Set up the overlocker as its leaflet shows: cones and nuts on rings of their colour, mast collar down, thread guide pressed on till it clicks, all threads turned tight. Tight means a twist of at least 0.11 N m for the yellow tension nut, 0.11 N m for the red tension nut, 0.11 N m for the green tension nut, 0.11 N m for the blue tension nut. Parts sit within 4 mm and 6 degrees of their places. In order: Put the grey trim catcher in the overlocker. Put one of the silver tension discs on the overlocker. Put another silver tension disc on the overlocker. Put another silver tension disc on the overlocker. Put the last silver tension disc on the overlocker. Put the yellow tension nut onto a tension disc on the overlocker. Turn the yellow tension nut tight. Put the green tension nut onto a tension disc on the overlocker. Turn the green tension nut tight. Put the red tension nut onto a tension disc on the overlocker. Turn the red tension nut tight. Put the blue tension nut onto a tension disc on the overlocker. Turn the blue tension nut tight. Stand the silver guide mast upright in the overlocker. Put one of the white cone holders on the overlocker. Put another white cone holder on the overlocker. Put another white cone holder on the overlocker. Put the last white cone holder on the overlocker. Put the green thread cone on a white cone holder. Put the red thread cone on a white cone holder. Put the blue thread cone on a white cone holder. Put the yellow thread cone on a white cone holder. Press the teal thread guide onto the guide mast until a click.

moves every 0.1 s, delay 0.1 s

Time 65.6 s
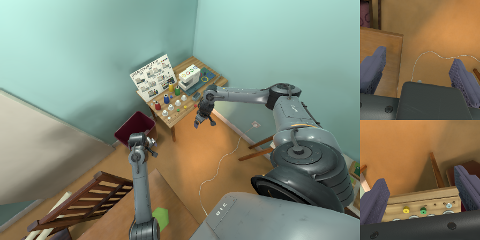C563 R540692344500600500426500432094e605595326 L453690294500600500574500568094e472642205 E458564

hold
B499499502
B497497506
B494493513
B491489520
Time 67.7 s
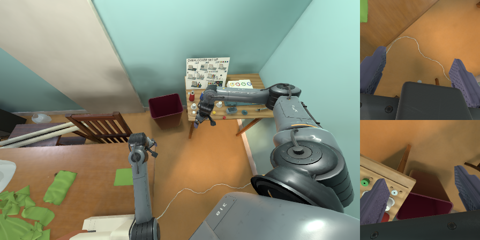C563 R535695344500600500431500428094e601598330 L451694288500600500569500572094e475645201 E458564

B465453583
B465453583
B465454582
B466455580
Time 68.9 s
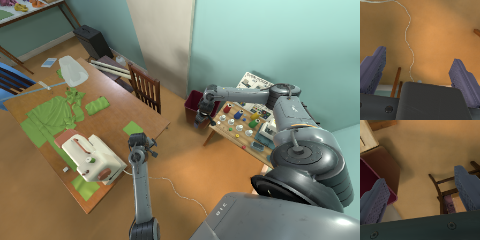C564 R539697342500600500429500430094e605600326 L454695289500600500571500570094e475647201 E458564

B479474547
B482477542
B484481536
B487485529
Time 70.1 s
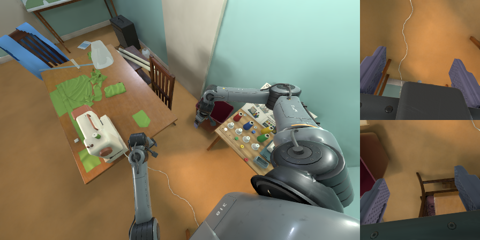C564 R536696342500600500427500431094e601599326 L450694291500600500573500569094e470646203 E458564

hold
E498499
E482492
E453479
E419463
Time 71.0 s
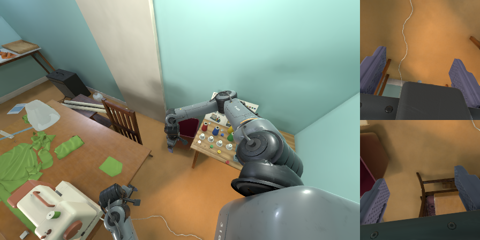C552 R493697348500600500461500408094e560600359 L434695267500600500539500592094e487647194 E426549

E441473
hold
hold
hold
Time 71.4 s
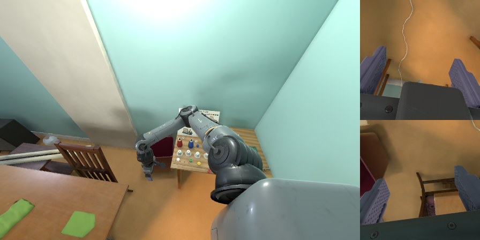C544 R459700333500600500491500400094e519603363 L429699237500600500509500600094e503651184 E414544

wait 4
R501500501
R505501504500499500500
R511503510501498499500
R517505515501498498500e508489506
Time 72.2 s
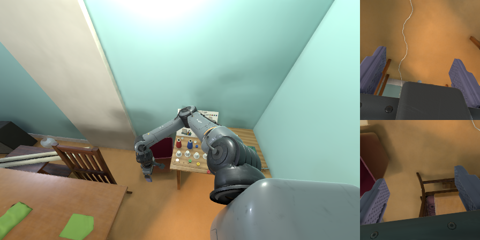C544 R459701333500600500494500400094e519602364 L429699236500600500507500600094e503651184 E414544

R523506520501497498500e512483509
R530506525501496498500e516481510
R537506529501496497500e520479510
R544505531500496496500e523475510
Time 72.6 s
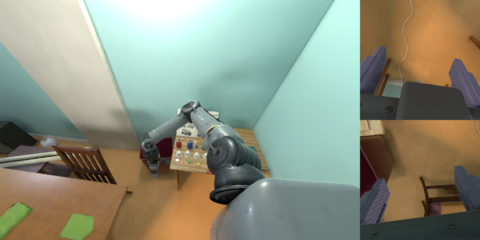C544 R471704343504600502499502400094e526594369 L429699236500600500507500600094e503651184 E414544

R550504534500496496500e526470510
R557501535500495496500e528468508
R563497536499496496500
R569494535498497496500
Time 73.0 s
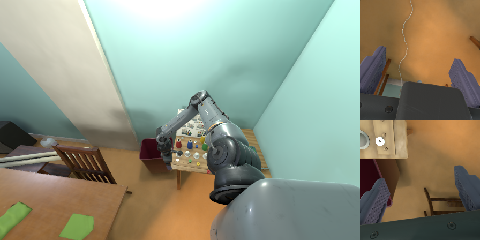C544 R494704358510599503506502400094e539580372 L429699236500600500507500600094e503650184 E414544

R573490532498497497500e534460500 Le500500501
R575485527498498498500e536459496
R576481522498499499500e536459492
R576478517498500499500e535459488
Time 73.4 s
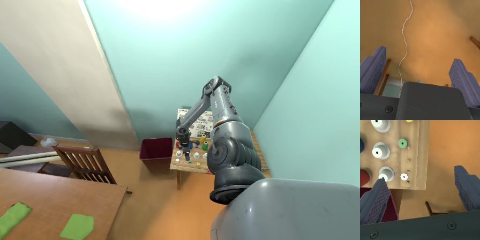C544 R527699371514599500509499400094e554562370 L429699236500600500507500600094e503651184 E414544

R572475511498501500500e532460485
R568473505498501501500e532460481
R564472500498501503500e531462478
R558472495499502504500e528465476
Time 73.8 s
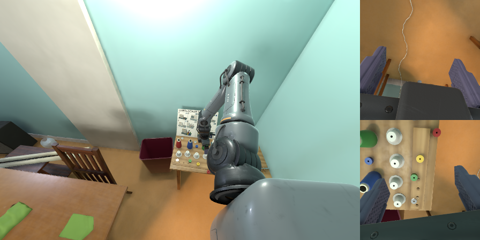C544 R558688375513599497508496400094e568544362 L429699236500600500507500600094e503651184 E414544

R550473492500502504500e524469476
R543475490501502504500e521473476
R536477489501502504500e518477477
R530480489501502504500
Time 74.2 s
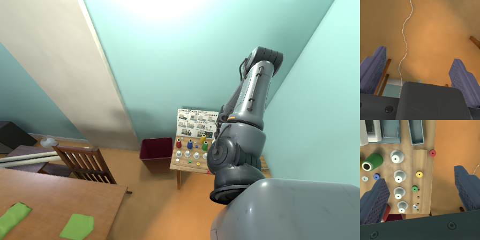C544 R580676371506600498506497400094e578532351 L429699236500600500507500600094e503651184 E414544

R523483490501501504500
R518486491501501503500
R513490494501501502500
R507494496501501502500
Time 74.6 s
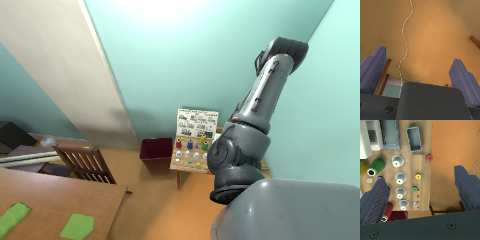C544 R589669367501600499504499400094e582526344 L429699236500600500507500600094e503651184 E414544

R503498498
hold
R500500500
hold
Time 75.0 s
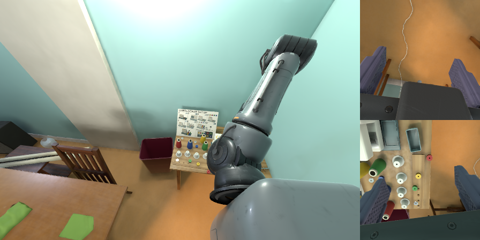C544 R591668366500600500503500400094e583526343 L429699236500600500507500600094e503651184 E414544

hold
R500501500 L500501500
R500505500e499505501 L500505500e500505499
R500509500e499509501 L500509500e500510499
R500513500e499513500 L500513500e500515500
R500517500e500517499 L500517500e500518500
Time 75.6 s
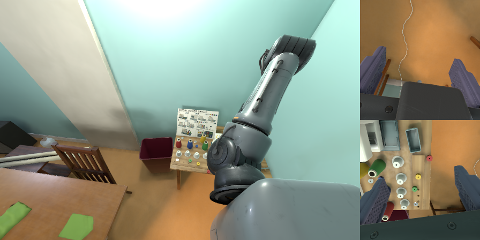C544 R588672366500600500503500400094e580531344 L427703236500600500507500600094e501655184 E414544

R500522500e500522501 L500522500e500520500
R500525500e501524503 L500525500e500520499
R500524500e501523502 L500524500e500520499
R500520500e500520500 L500521500e500520500
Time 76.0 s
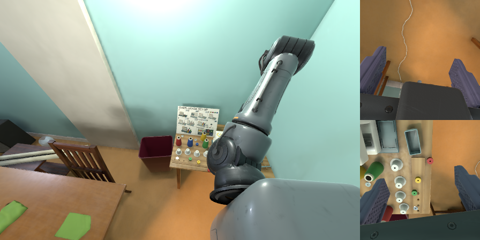C544 R584674369500600500504500400094e577532347 L424705237500600500506500600094e498656186 E414544

R500521500e500521500 L500521500e500520500
R500520500e500520500 L500519500e500520500
R501519500e500519500 L500519500e500520500
R500518500e500519499 L500519500e500520500
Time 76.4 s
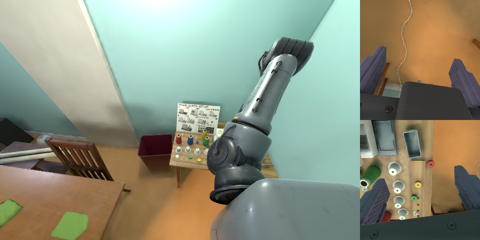C544 R589673368500600500503500400094e581532346 L427704237500600500507500600094e502655185 E414544

R500520500e500520500 L500520500e500520500
R500520500e500520500 L500519500e500520500
R500520500e500520500 L500520500e500520500
R500520500e500520500 L500520500e500520500
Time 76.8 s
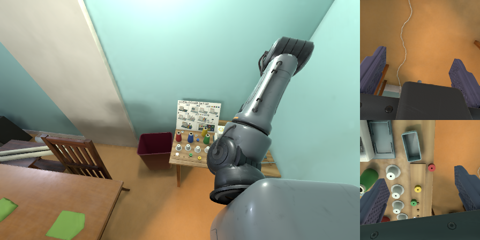C544 R585673367500600500503500400094e577531345 L423703237500600500508500600094e497655185 E414544

R500521500e500520501 L500521500e500520500
R500520500e500520500 L500520500e500520500
R500520500e500520500 L500520500e500520500
R500519500e500519499 L500519500e500520500
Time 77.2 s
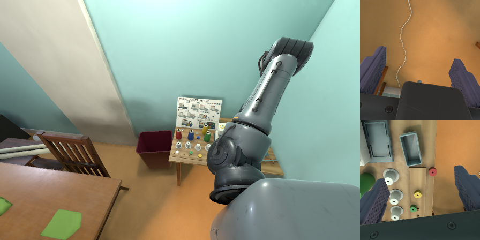C544 R585673372500600500505500400094e578531351 L425703240500600500506500600094e500655189 E414544

R500519500e500519499 L500519500e500520500
R500519500e499519500 L500519500e500520500
R500519500e499519500 L500519500e500520500
R500520500e500520500 L500520500e500520500
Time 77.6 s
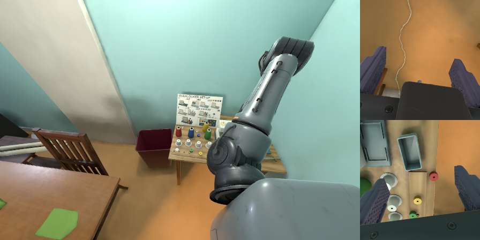C544 R584672366500600500503500400094e576531345 L422703237500600500508500600094e495654184 E414544

R500520500e500520500 L500520500e500520500
R500520500e500520500 L501520500e500520500
R500520500e500520500 L500520500e500520500
R500519500e500520499 L500520500e500520500
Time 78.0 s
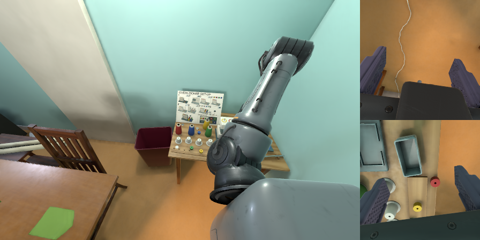C544 R586673365500600500502500400094e578532344 L423704238500600500509500600094e496656185 E414544

R500517500e499517498 L500517500e500520501
R500513500e499514497 L500512500e500519501
R500508500e499509498 L500508500e500512500
Re500503499
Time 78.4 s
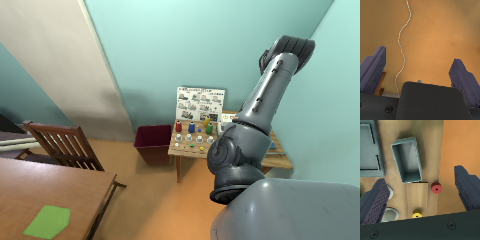C544 R580670367500600500503500400094e571527344 L417700237500600500508500600094e491653185 E414544

hold
hold
hold
R499509501500500500460e495507510
R499518502500500500460e491515518
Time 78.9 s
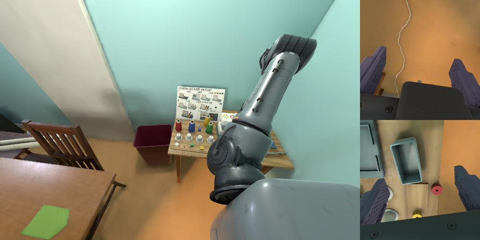C544 R587669369500600500504500400094e578527348 L426699237500600500507500600094e500651186 E414544

R499523502500500500460e494520518
R498525501
R499522501500501499460
R499515501500501499461
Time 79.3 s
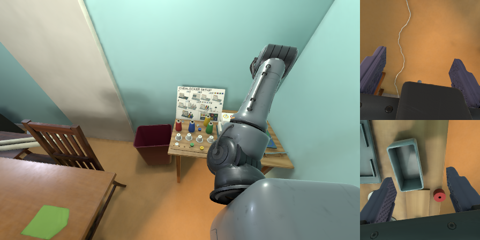C544 R586679369500600500504500400058e577536354 L426699237500600500507500600094e500651186 E414544

R499507501
hold
R501500500
hold
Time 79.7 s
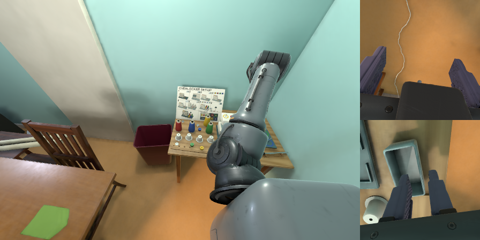C544 R586682370500600500503500400026e577538355 L426699238500600500507500600094e500651186 E414544

hold
hold
R500508500
R500516499500500501500
R499520499
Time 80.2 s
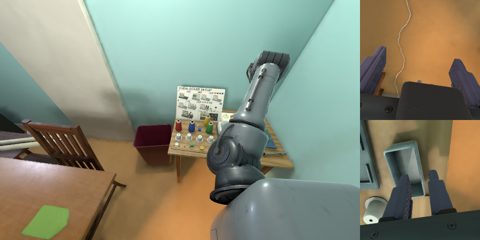C544 R586684369500600500503500400026e577541357 L426699238500600500507500600094e500651186 E414544

R500519500
R500515500
R500511500
R500506500
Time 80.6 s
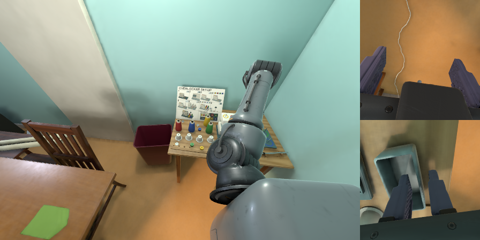C544 R586692369500600500503500400026e577548360 L426699238500600500507500600094e500651186 E414544

hold
hold
R500500500500500500474
R500500500
hold
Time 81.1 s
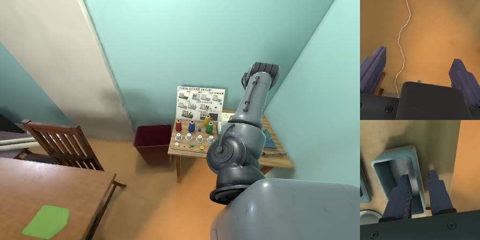C544 R586693369500600500503500400021e577548360 L426699238500600500507500600094e500651186 E414544

hold
hold
hold
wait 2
R500487501
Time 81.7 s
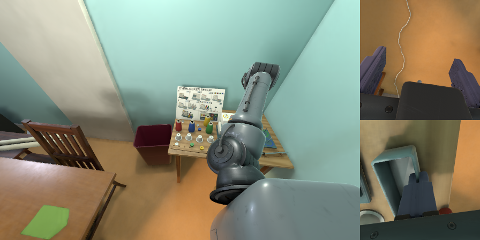C544 R586693369500600500503500400002e577548360 L426699238500600500507500600094e500651186 E414544

R502474505500501500500
R509474522500505500500
R514480538500508500500
R516487546500508500500
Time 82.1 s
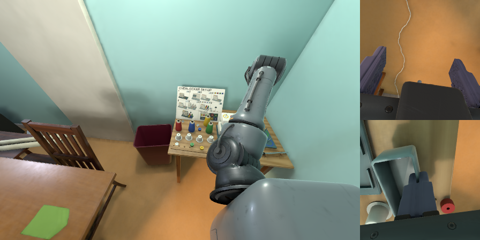C544 R589684376500600500498500400002e577540357 L426700237500600500507500600094e500651186 E414544

R516495545500508500500
R511506531500506500500
R505512516
R502509506
